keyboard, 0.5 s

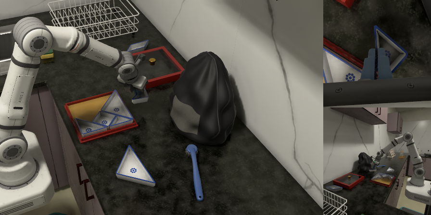R -64 1063 1311, 20 91 37, 88 0 -47, 2. Base. Camera 1166, 2 66 75, 100 -3 0

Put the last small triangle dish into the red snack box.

> a129 r9 s42 q30 x2
